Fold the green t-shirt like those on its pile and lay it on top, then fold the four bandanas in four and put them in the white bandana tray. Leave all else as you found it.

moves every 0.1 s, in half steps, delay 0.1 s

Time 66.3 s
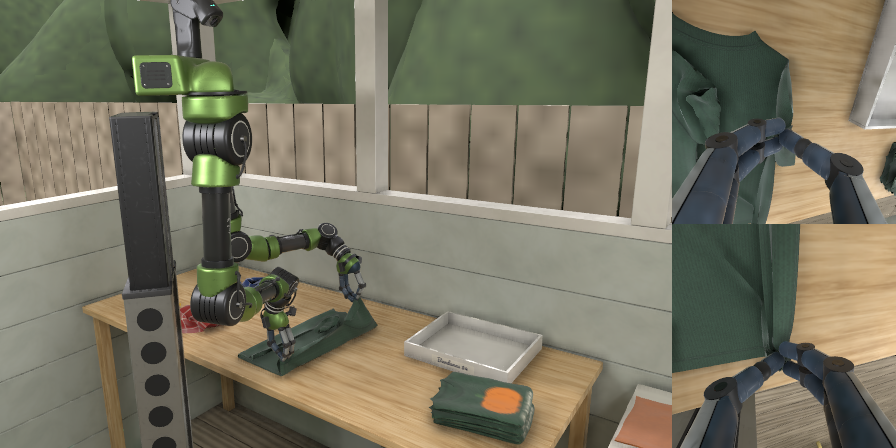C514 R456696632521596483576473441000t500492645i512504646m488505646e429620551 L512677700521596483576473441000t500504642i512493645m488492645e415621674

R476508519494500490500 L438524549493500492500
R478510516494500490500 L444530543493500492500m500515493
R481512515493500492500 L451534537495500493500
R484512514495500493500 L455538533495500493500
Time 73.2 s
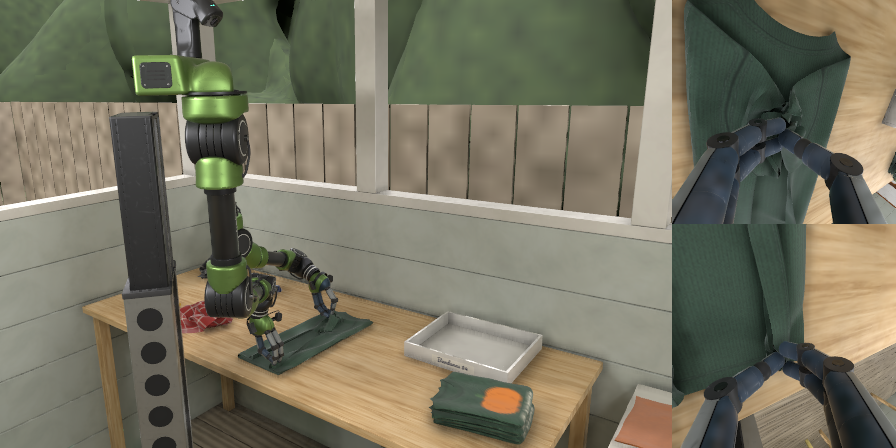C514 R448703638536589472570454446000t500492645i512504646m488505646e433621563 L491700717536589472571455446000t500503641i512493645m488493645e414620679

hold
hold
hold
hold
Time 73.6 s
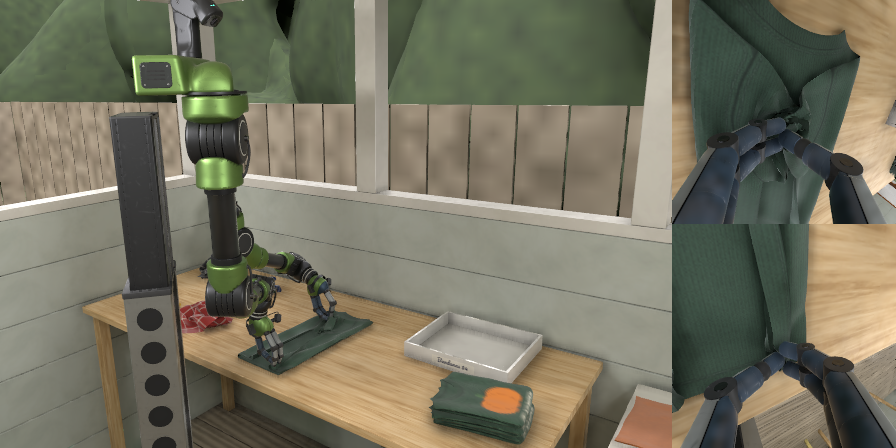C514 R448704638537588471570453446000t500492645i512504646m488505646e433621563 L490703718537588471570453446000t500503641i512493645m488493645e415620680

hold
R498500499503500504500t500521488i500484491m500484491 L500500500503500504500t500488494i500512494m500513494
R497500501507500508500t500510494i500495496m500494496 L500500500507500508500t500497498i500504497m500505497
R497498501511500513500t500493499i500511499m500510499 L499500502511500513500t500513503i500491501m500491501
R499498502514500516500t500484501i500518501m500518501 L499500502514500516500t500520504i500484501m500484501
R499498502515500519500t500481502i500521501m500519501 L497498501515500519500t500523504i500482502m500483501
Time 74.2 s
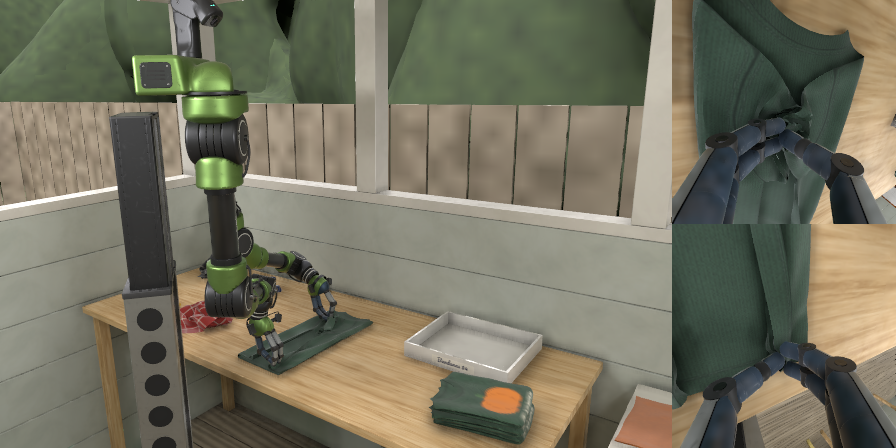C514 R448704639534590473571457445000t500492644i512506645m488507645e433621562 L490703718534590474572457445000t500505641i512492645m488491645e414620679

R497498501515500519500t500487502i500514501m500513501 L497498501515500519500t500513502i500489501m500489501
R497498501514500516500t500495500i500506500m500505500 L497498501514500516500t500505501
R497498501513500514500i500501500 L499498502513500514500m500499500
R499498502509500509500t500501500 L499498502509498509500
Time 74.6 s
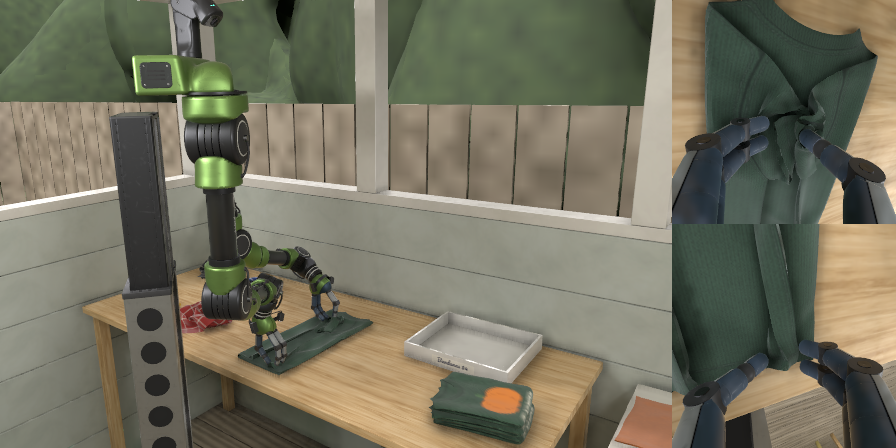C514 R447704639524595481575470442033t500474645i512524646m488524647e432621558 L489702718524595482576470442032t500525645i512476646m488476647e413621677

hold
hold
hold
hold
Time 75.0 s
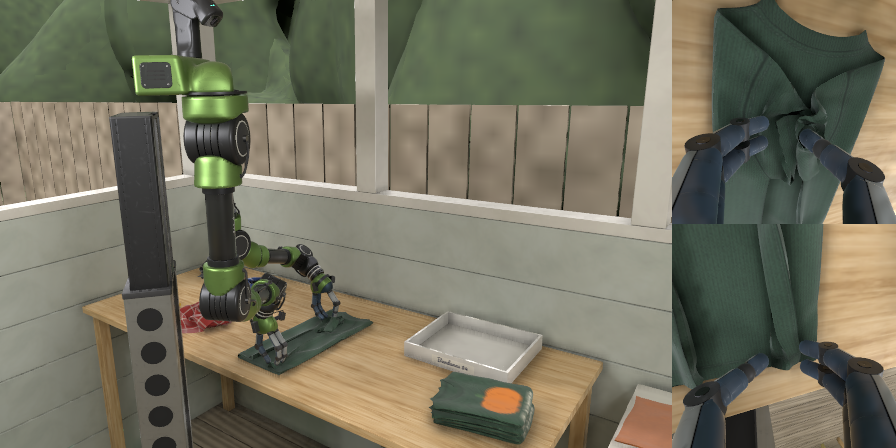C514 R447703639521596484576474441032t500475646i512524646m488524647e432621557 L489702719521597485577474441032t500525646i512476646m488476646e413621676

R494502503504500505500 L495502502503500506500
R490502506506500510500 L490500506506500510500
R484502509510500515500 L485500510510502515500
R482502513513500518500 L482500513513502518500
R479500514517500520500 L478498516517500520500
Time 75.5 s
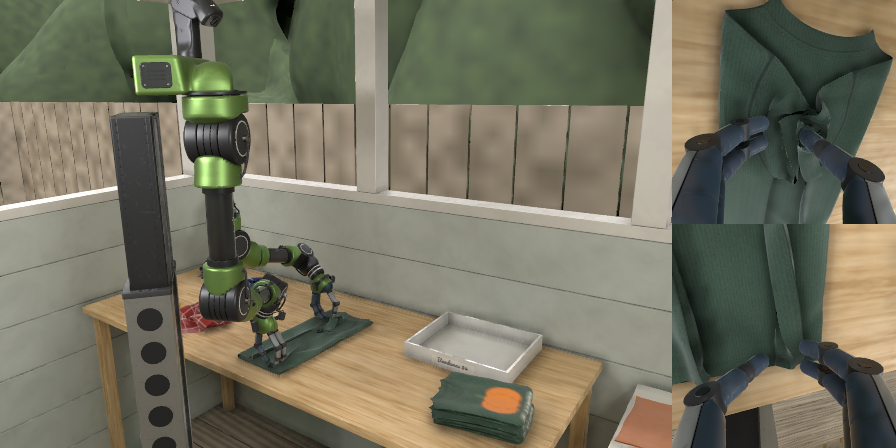C514 R446703640517598486577478440032t500475646i512524646m488524647e432621557 L488702719517598487578479441032t500525646i512476646m488476646e413621676

R478500516517500523500 L475496516517500523500
R478496516517500523500 L475490518518500521500
R477492517515500519500 L474484520515500519500
R478476516511500513500 L475468518511500513500
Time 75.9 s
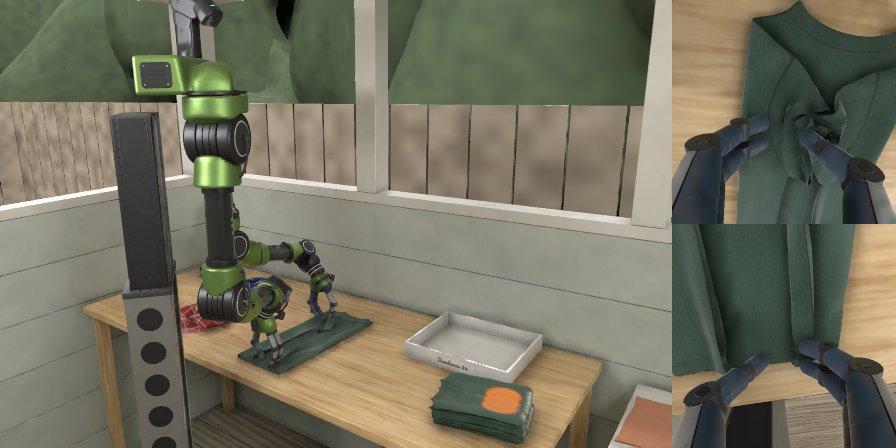C514 R442703643506600495579492439032t500475646i512524646m488524647e431621556 L484701722506600496579493439032t500525646i512476646m488476646e412621675

R481458515 L475452518
R482442513 L477440517503500504500
R485438510 L479438514
R489452508 L486454509
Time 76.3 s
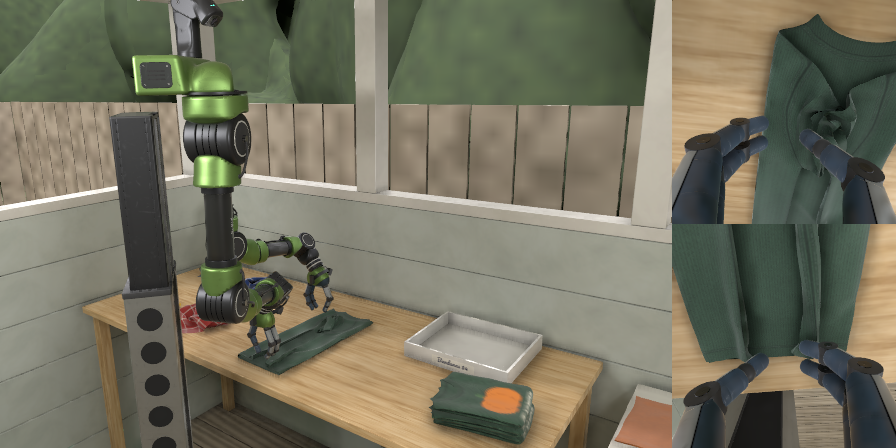C514 R439697646500600500579500439032t500475646i512524646m488524647e431620554 L480694725500600500579500439032t500525646i512476646m488476646e410621672

R494472503 L493474505
hold
hold
hold
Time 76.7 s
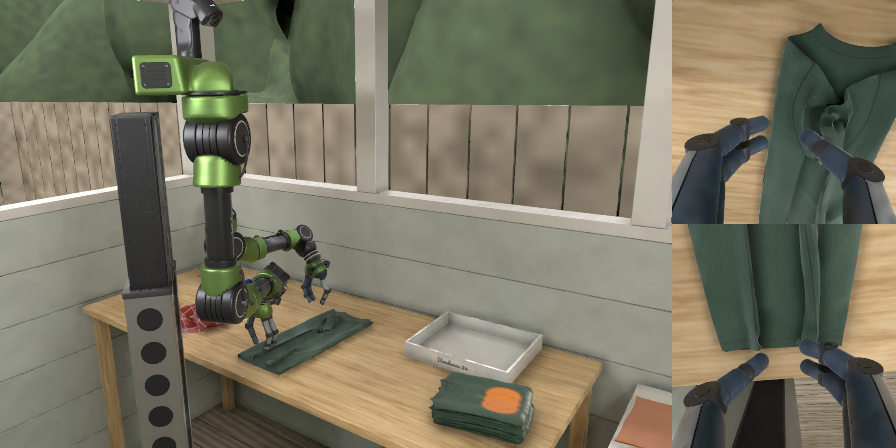C514 R438692646500600500579500439032t500475646i512524646m488524647e431620554 L479689726500600500579500439032t500525646i512476646m488476646e409621672

L500500500
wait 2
L511506488
L524512476
L540520462
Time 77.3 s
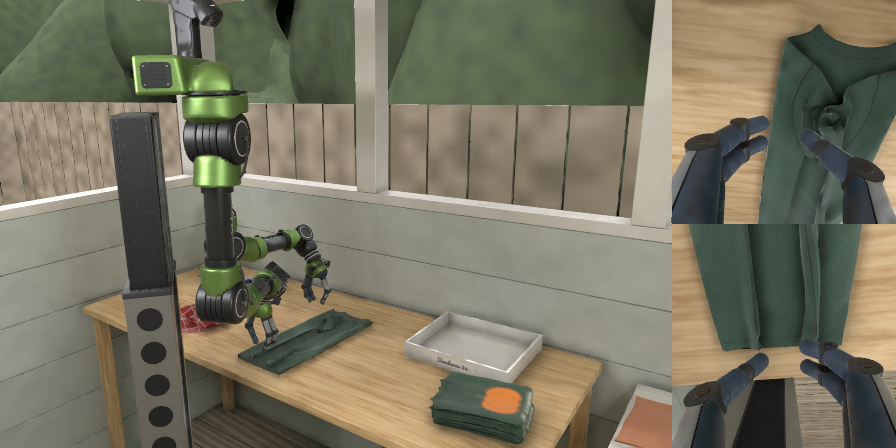C514 R438692646500600500579500439032t500475646i512524646m488524647e431620554 L479689726500600500579500439032t500525646i512476646m488476646e410621672

L549524454
L555526448
L556526446
L551524450
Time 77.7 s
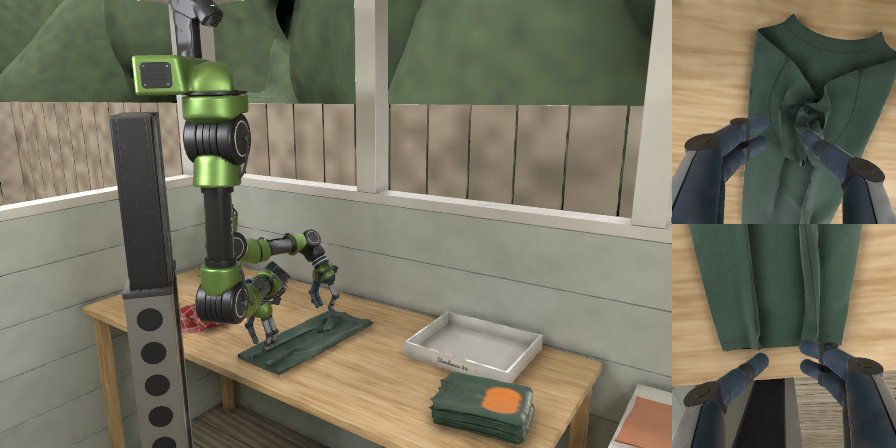C514 R438692646500600500579500439032t500475646i512524646m488524647e431620554 L488693718499600500579501439032t500525646i512476646m488476646e411621673

L543522457
L529514470
hold
hold
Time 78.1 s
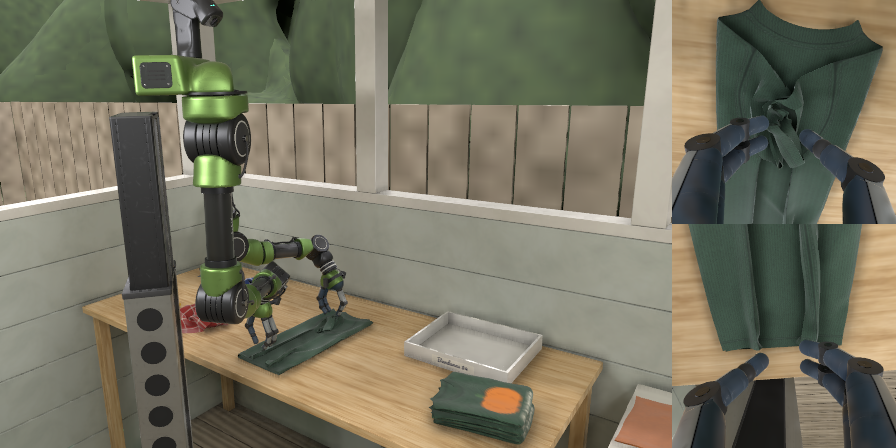C514 R438692646500600500579500439032t500475646i512524646m488524647e431620554 L494696712499600500579501439032t500525646i512476646m488476646e412621673

hold
hold
L497506505t500495500i500504500m500504500
L494512511
L493518512i500504500m500504500
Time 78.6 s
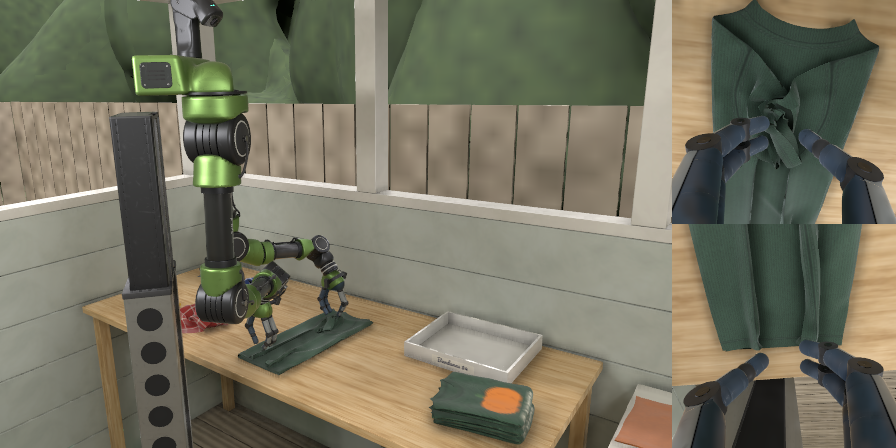C514 R438692646500600500579500439032t500475646i512524646m488524647e431620554 L494696712500600500579500439029t500523646i512477646m488478646e412621673

L493522512t500495498i500504499m500504499
L495524509t500499500i500502500m500501500
L497526505
L499526502t500502501i500500501
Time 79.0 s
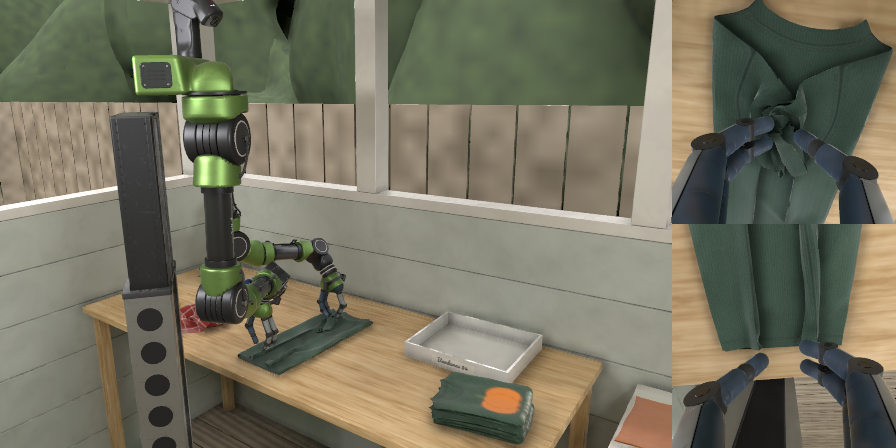C514 R438692646500600500579500439032t500475646i512524646m488524647e431620554 L493700714500600500579500439021t500519645i512481646m488481646e413621675

L500526500
hold
hold
hold
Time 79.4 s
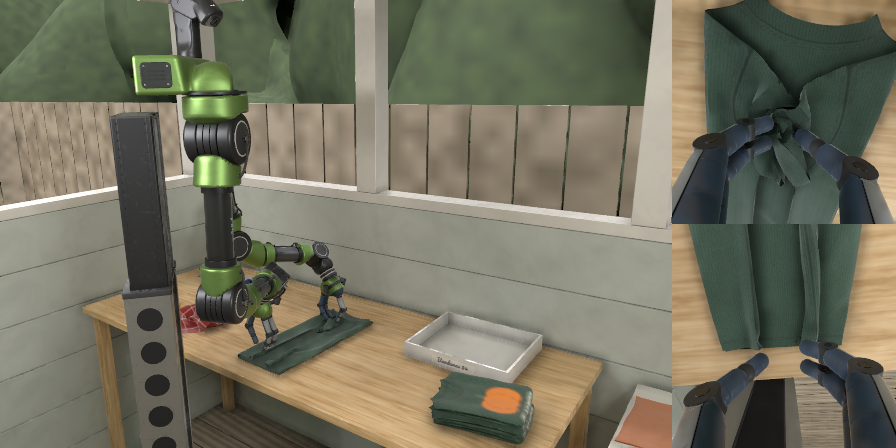C514 R438692646500600500579500439032t500475646i512524646m488524647e431620554 L493703714500600500579500439023t500520646i512481647m488481646e414621675

hold
Lt500495500i500505500m500503501
Li500506500m500504501
Lt500494500i500506500m500505500
Lt500494500i500506500m500506500
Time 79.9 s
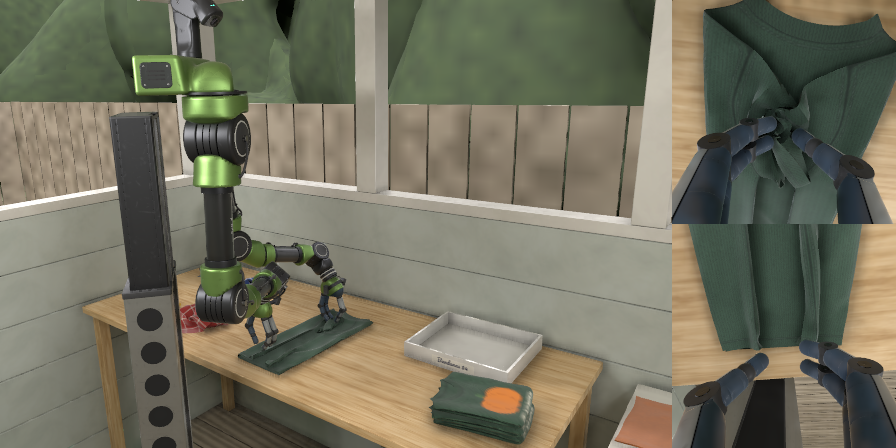C514 R438692646500600500579500439032t500475646i512524646m488524647e431620554 L493703714500600500579500439016t500516646i512485647m488483647e414621675

Lt500494500i500506500m500506500
Lt500494500i500506500m500506500
Lt500494500i500506500m500506500
Lt500494499i500506499m500506499
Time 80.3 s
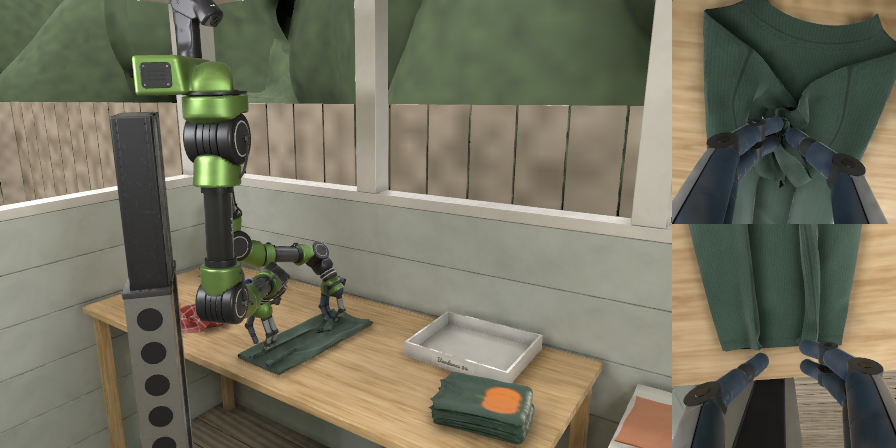C514 R438692646500600500579500439032t500475646i512524646m488524647e431620554 L493703714500600500579500439001t500509646i512492647m488490647e414621675

Lt500494499i500507499m500506499
Lt500494499i500507499m500506499
Lt500499499m500506499
Li500503498m500507499
Lt500492497i500507497m500505498
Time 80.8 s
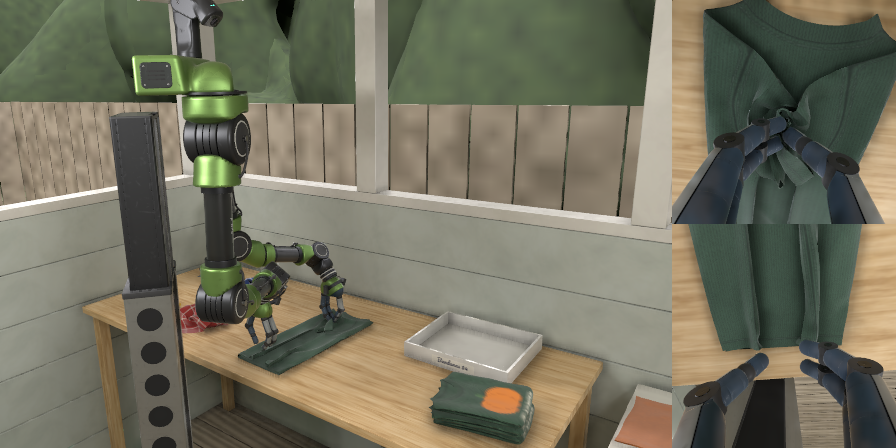C514 R438692646500600500579500439032t500475646i512524646m488524647e431620554 L493703714500600500579500439000t500509647i512494648m488494648e414621675

Lt500483493i500513494m500510495
Lt500475487i500519490m500516491
Lt500474485i500521489m500519490
hold
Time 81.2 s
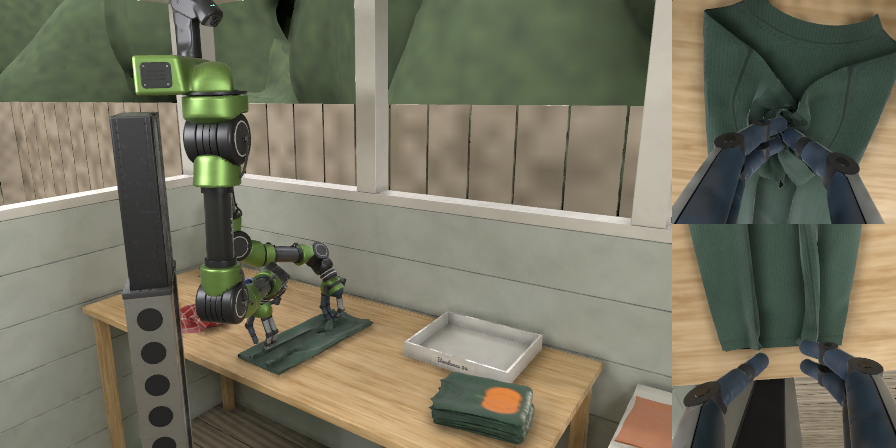C514 R438692646500600500579500439032t500475646i512524646m488524647e431620554 L493703714500600500579500439000t500506646i512495648m488495647e414621675

hold
Lm500518490
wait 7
L500494500
L500484500
L500472500
L501466498
L501460498
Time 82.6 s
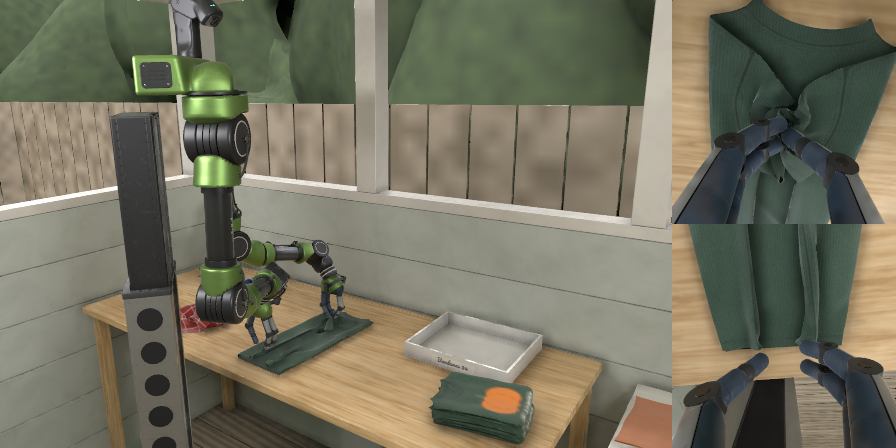C514 R438692646500600500579500439032t500475646i512524646m488524647e431620554 L493700715500600500579500439000t500506646i512495648m488495647e414621675

L502460496
L501462498
L501468498
L500478500
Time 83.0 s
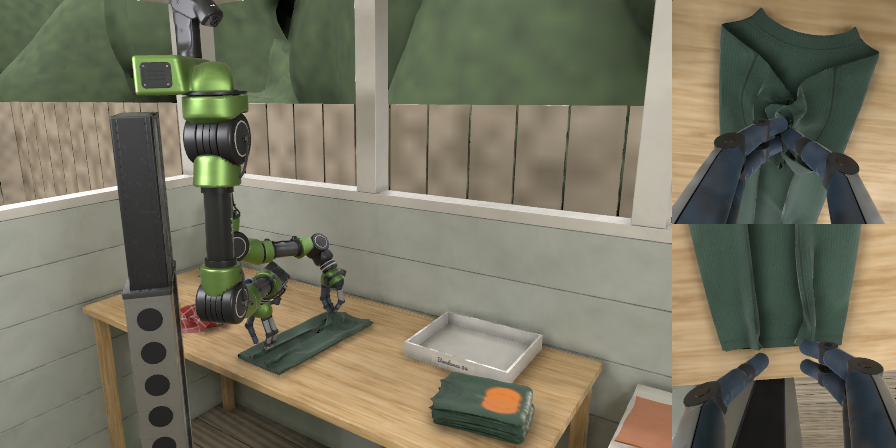C514 R438692646500600500579500439032t500475646i512524646m488524647e431620554 L493694714500600500579500439000t500506646i512495648m488495647e413621674

hold
hold
hold
hold
L485508512
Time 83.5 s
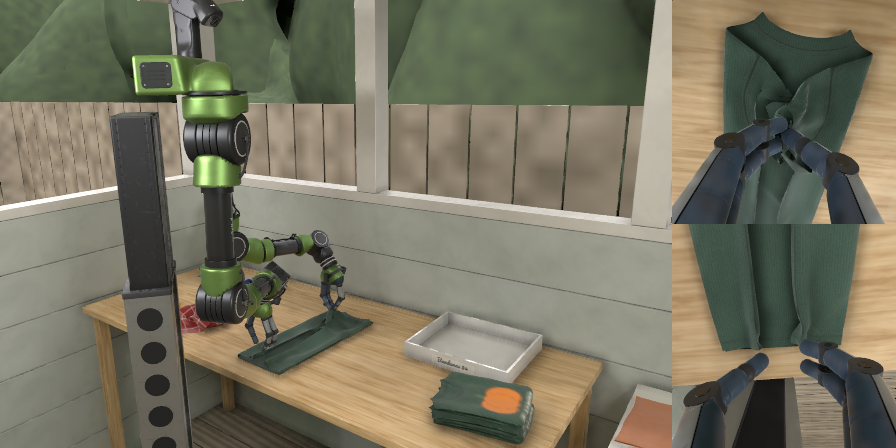C514 R438692646500600500579500439032t500475646i512524646m488524647e431620554 L493692714500600500579500439000t500506646i512495648m488495647e412621673

L471516525
L464524533497500496500
L465528531495500493500
L472530528489500487500
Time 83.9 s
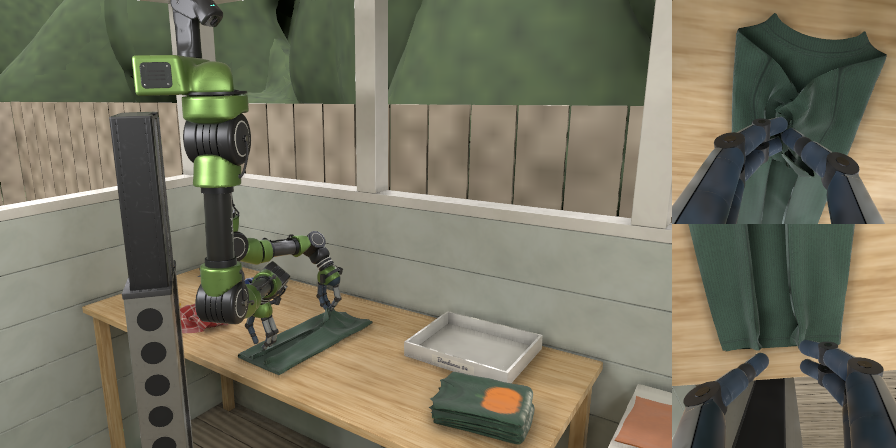C514 R438692646500600500579500439032t500475646i512524646m488524647e431620554 L490694718501600500579499439000t500506646i512495648m488495647e412621673

L477530522485500481500
L481528519483500477500
L485526515482500475500
L487522511482500475500
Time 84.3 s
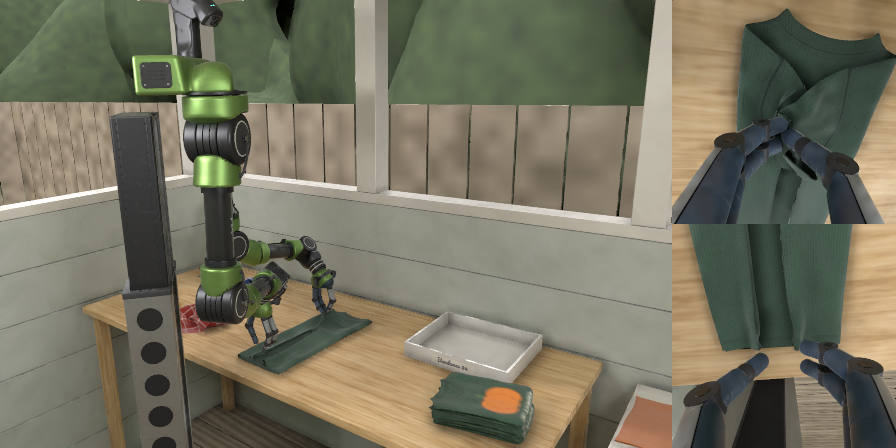C514 R438692646500600500579500439032t500475646i512524646m488524647e431620554 L486698721510599492579487440000t500506646i512495648m488495647e412621674

L491520509481500476500
L493516505484500478500
L495512504485500481500
hold
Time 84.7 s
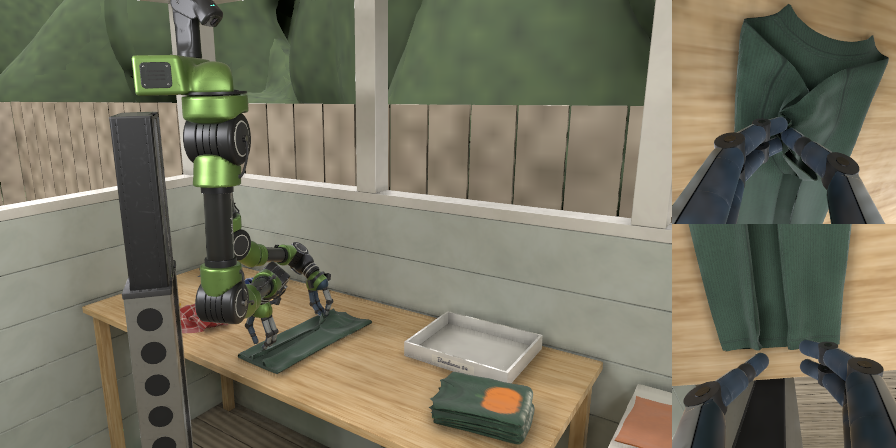C514 R438692646500600500579500439032t500475646i512524646m488524647e431620554 L485701722524595482575470442000t500506646i512495648m488495647e413620677

hold
hold
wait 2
L496506503
L494512506
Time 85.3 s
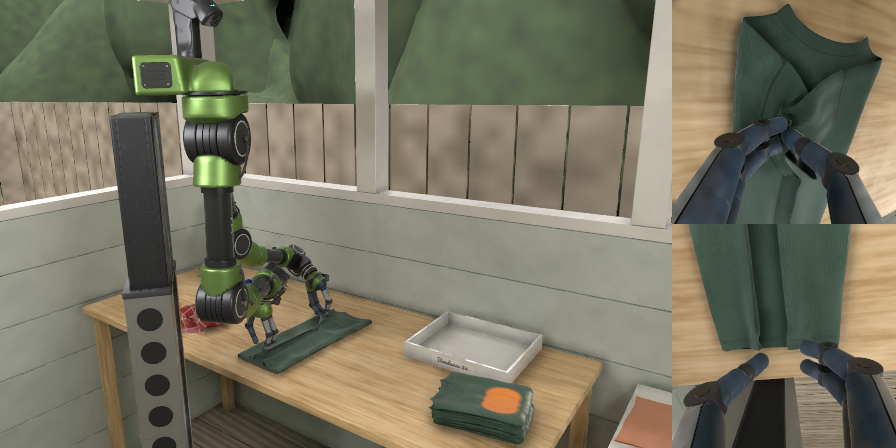C514 R438692646500600500579500439032t500475646i512524646m488524647e431620554 L485701722527594479574466442000t500506646i512495648m488495647e413620678

L493516510
L493516510
L494512508
hold
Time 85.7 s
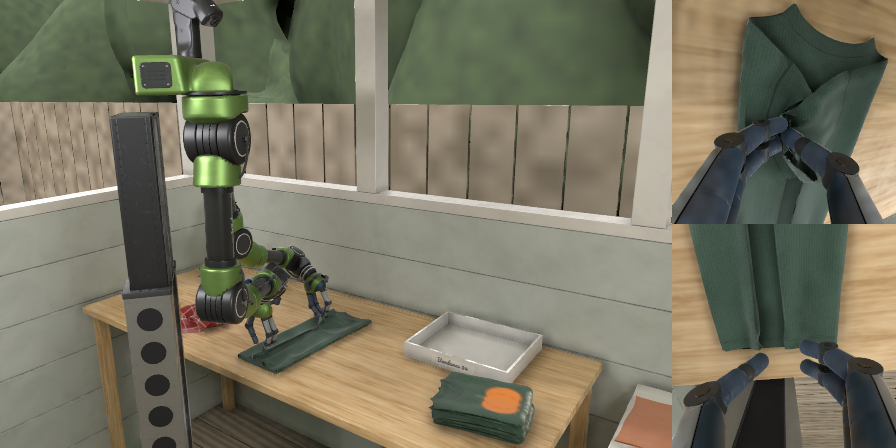C514 R438692646500600500579500439032t500475646i512524646m488524647e431620554 L484703724527594479574466442000t500506646i512495648m488495647e414620680

hold
hold
hold
L500500500501500503500t500477487i500520490m500517491
L500500500504500505500t500489493i500509494m500507495
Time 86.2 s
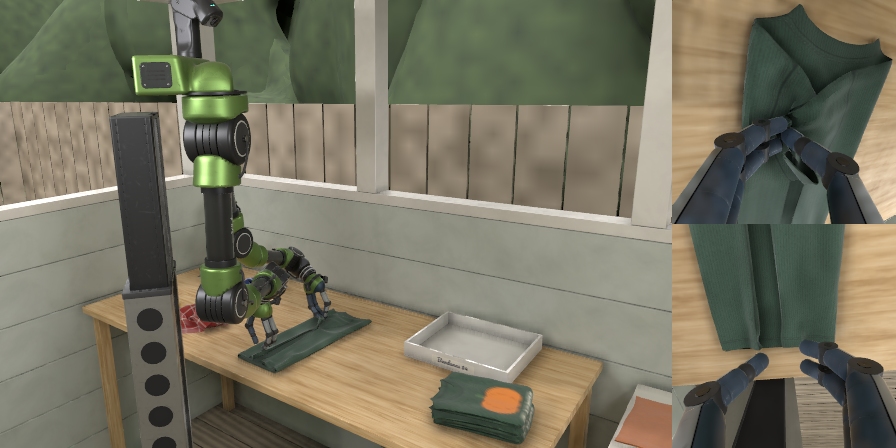C514 R438692646500600500579500439032t500475646i512524646m488524647e431620554 L484704724527594479575466442000t500506646i512495648m488495647e414620680

L500498500509500509500t500507498i500492498m500491498
L499498502511500513500t500517500i500483499m500483500
L499498502512500515500t500519501i500482500m500482501
L497498501510500515500i500487501
